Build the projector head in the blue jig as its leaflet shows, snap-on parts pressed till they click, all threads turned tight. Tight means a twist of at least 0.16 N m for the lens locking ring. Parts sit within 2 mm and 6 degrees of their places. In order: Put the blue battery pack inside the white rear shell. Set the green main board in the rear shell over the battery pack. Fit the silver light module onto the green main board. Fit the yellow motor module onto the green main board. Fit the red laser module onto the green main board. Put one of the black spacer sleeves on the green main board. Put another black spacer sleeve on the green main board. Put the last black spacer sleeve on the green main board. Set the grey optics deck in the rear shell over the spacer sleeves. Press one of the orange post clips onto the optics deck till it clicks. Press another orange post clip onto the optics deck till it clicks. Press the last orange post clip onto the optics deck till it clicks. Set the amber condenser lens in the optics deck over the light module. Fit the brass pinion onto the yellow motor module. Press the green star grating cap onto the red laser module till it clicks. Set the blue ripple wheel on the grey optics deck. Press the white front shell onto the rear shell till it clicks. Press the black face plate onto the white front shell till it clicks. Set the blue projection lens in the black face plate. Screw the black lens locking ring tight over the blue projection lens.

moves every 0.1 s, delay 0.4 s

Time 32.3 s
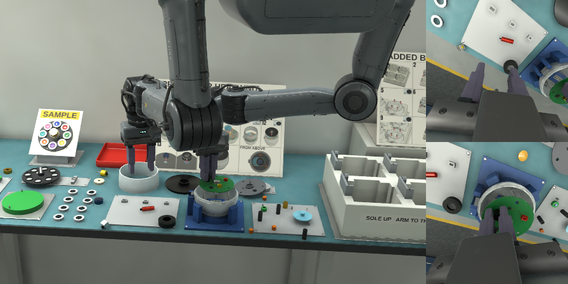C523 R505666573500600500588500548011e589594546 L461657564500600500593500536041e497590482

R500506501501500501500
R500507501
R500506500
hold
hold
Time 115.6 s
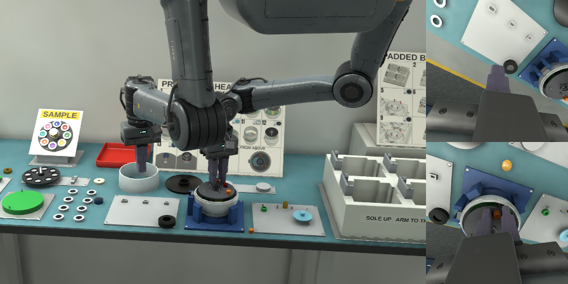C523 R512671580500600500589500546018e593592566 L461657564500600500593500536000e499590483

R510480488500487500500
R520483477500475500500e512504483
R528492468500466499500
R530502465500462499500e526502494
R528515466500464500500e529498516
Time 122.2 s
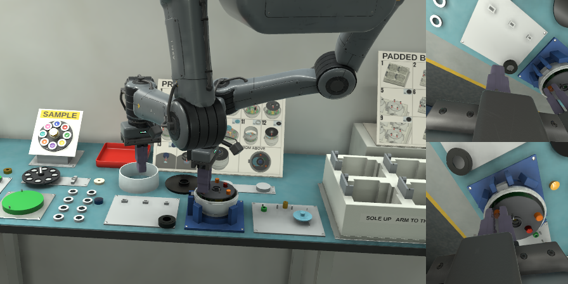C523 R503670564500600500525500597010e581589571 L461657564500600500593500536000e498590483

R503510500500505500500
R502506500500500500500
R501503500500496500500
R501502501500496500500
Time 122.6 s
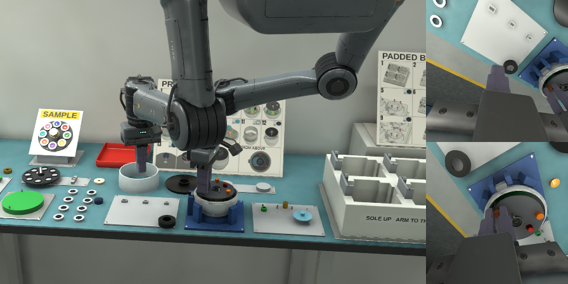C523 R503670564501600500531500595010e582589570 L461657564500600500593500536000e498590483

hold
hold
hold
R500501500
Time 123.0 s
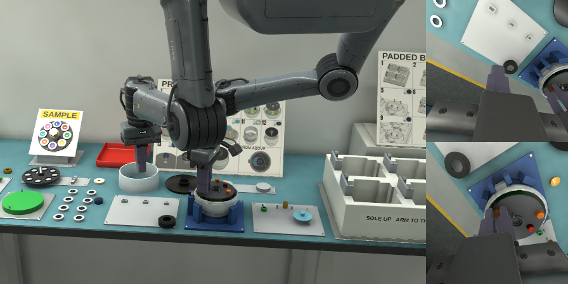C523 R503670564500600500532500595010e582589570 L461657564500600500593500536000e498590483

R500500500500500500510
R500500500500500500508
hold
hold
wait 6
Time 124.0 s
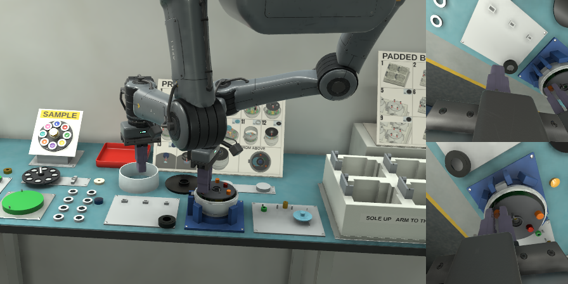C523 R503670564500600500530500595010e582589570 L461657564500600500593500536000e499590483

R504489499500501500500 L507501505500498500500
R512479499500503500500e512506489 L516503512500496500531
R530482500500507500500 L526509519500494500500
R547488500500510500500e545513470 L533515525500493500500
R557492498500512499500e556512458 L538518527500492500500
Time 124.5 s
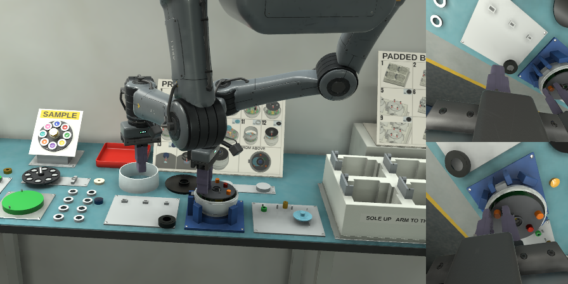C523 R503670564500600500530500595018e582589570 L461657564500600500593500536000e498590483

R559494498500513499500e558505458 L538518527500491500500
R559494499500513499500e556499467 L538518528500491500500
R559493500501513500500e553493475 L538518529500491500500
R557493499500513500500e552490480 L538518529501491500500
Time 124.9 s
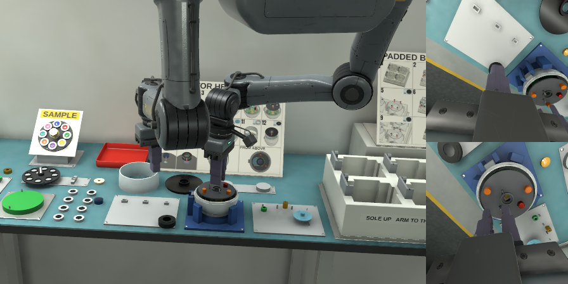C523 R515662564499600500539501592018e594593561 L472661572500600500590500544004e490591484

R554494498500512499500 L539519529501492499500
R544495499500510499500 L537520527500492499500
R531497500500507500500 L533520525500492500500
R515499500500504500500 L525517520501494500500
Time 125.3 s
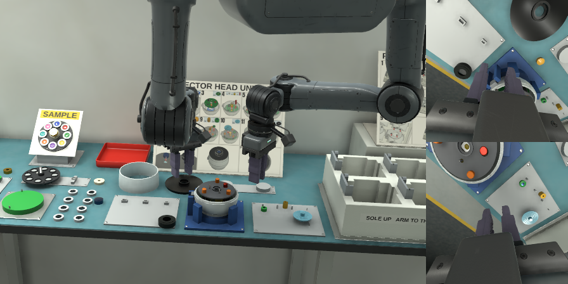C523 R541659562500600500557500582018e618594545 L489669583499600499583501556031e484594496

R505500499 L517513513501496500500
L508507505
L503502502
hold
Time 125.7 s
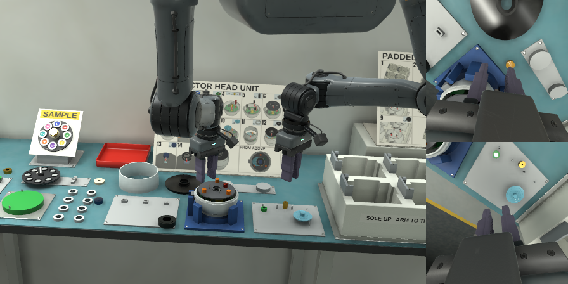C523 R560657561500600500568500573018e637588541 L506678595500600499575501566031e488595511

hold
L500510500
L500521500
L500524500
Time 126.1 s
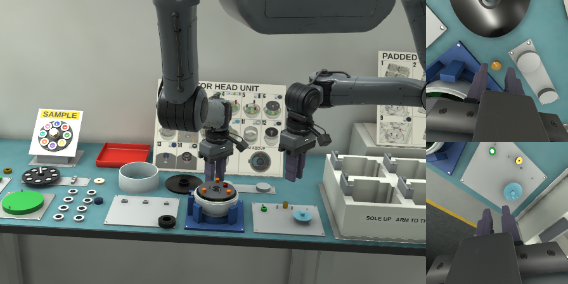C523 R561657561500600500569500572018e638587540 L510682598500600500572500569031e490595516

L499520500
L500512499
hold
hold
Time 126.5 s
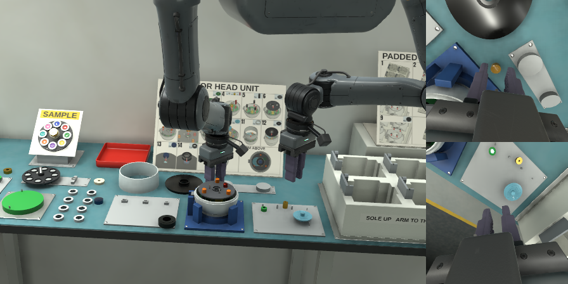C523 R561657561500600500569500572018e638587540 L511688599500600500573500569031e492594519

L499500500500500500485
hold
hold
hold
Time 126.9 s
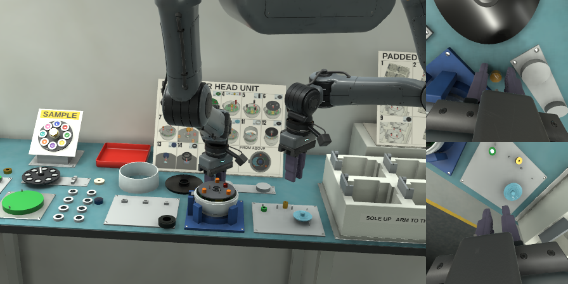C523 R561657561500600500569500572018e638587540 L511692598500600500573500569031e492594521

hold
hold
hold
hold
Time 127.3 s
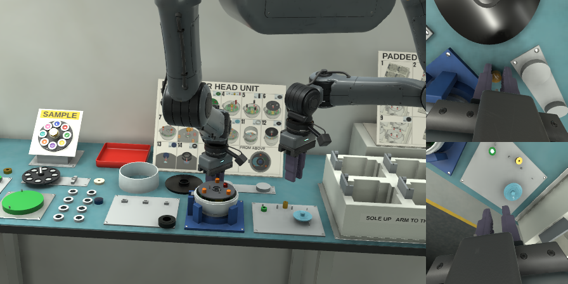C523 R561657561500600500569500572018e638587540 L510692598500600500573500569019e492594521

L500487501
L500473500
L500460498500498500500
L500452493500495500500
L500455477499483500500
L500465460499470500500
L500480449500462500500
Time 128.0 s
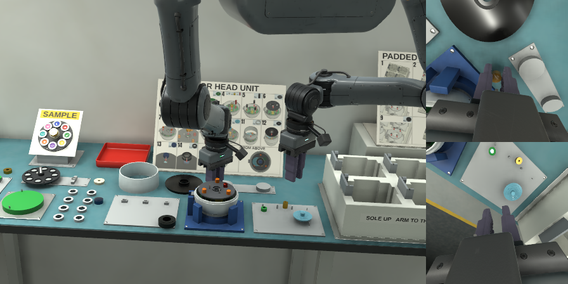C523 R561657561500600500569500572018e638587540 L510686599500600500573500569019e491594518

L499493447500460500500
L500503457499467500500
L500508471499478500500
L500507487500489500500
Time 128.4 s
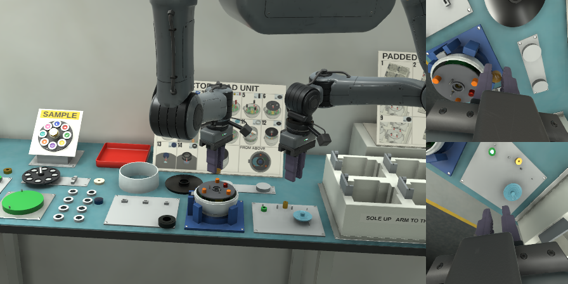C523 R561657561500600500569500572018e638587540 L510667589500600500553500585019e487595504

L500505496
hold
hold
hold
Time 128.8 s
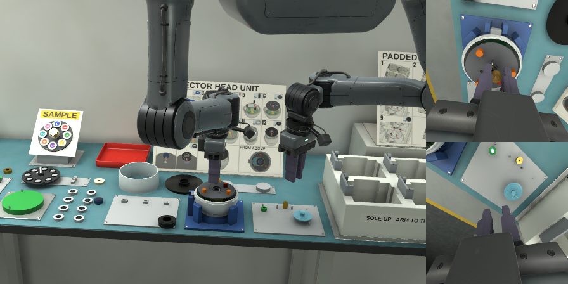C523 R561657561500600500569500572018e638587540 L509667571500600500507500600019e484593489

L500503500
L500506500
L500507499
L500505500
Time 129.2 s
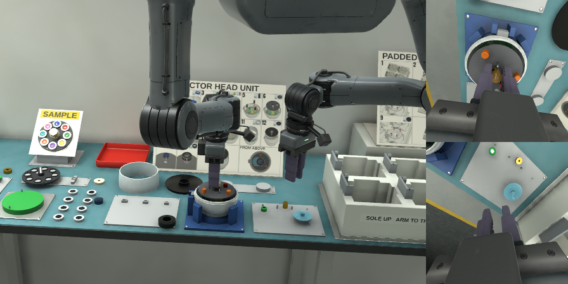C523 R561657561500600500569500572018e638587540 L509668570500600500504500600019e485592488

L500503500
hold
L500500500
hold
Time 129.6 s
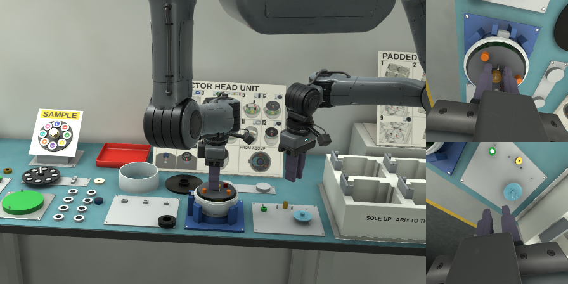C523 R561657561500600500569500572018e638587540 L509670570500600500504500600019e487592488

hold
hold
L500500500500500499508
hold
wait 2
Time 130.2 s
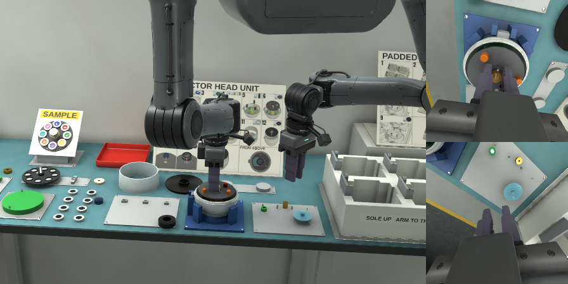C523 R561657561500600500569500572018e638587540 L509671570500600500504500600019e488592488

hold
hold
hold
hold
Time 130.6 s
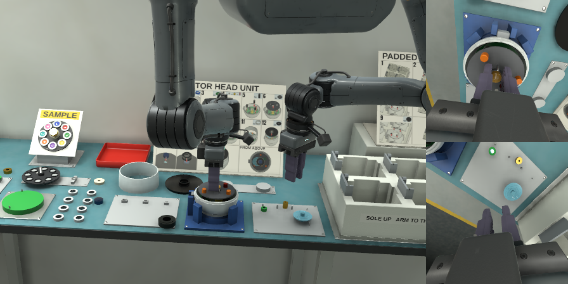C523 R561657561500600500569500572018e638587540 L509671570501600500504500600019e489592487

R500505508500496500512 L499490500
R500511516500490500500 L495480499500503500500
R499521524500485500500 L479479498500514501500
R499530529500481500500 L464483495500525501500
R500534533500480500500 L455487494500531500500
R501533533500480500500 L452492493500534500500
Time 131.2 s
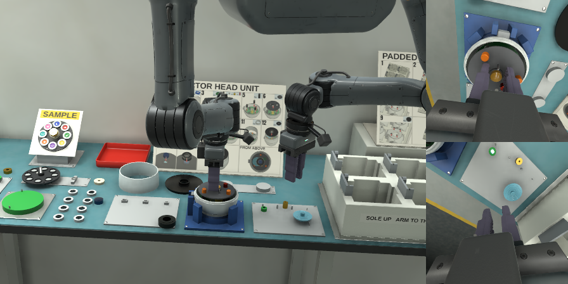C523 R561658562500600500567500574018e638587542 L509669569501600500504500600027e487592487

R502526526500484501500 L450494492500535500500
R501517518500489501500 L449494493500535500500
R501509509500494500500 L451494492500534501500
L454495492500532501500
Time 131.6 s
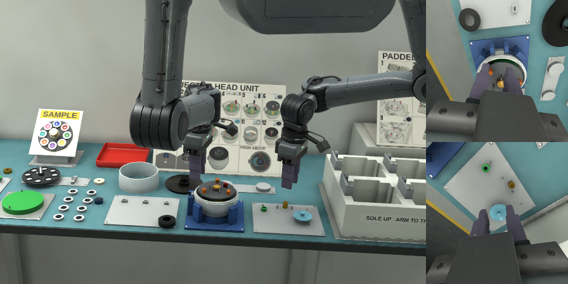C523 R561670575501600500545500589030e638585563 L495661568500600500537500593027e482590481

L462496494500526501500
R500500500 L474497496500518500500
L486498498500509500500
hold
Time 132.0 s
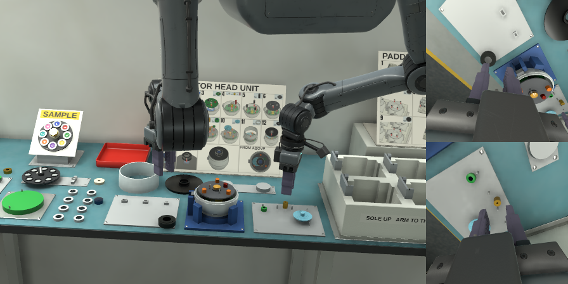C523 R562678583500600500528500596030e637584572 L473658566500600500579499562027e493589478

hold
hold
R500510500
R500521500
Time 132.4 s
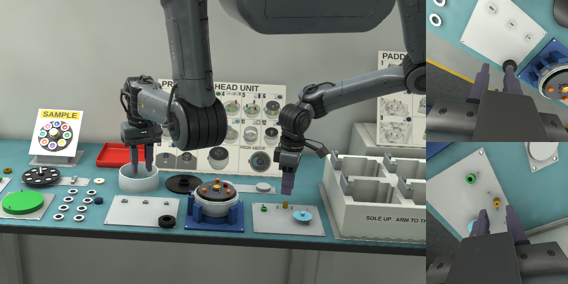C523 R562678583500600500528500596030e636584572 L461657564501600500593499536027e499589482

R500524500
R500521500
R500512500
R500503500
